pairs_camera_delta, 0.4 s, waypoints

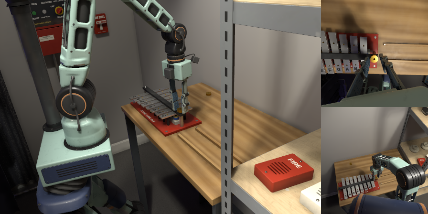R 75 -3 1082, 11 89 44, 69 25 -68, 36. Base. Camera 577, -10 -89 -44

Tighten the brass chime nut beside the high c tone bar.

position x=+0 y=+0 z=+0 rotation rx=-5.4 ry=-45.6 rz=-22.3
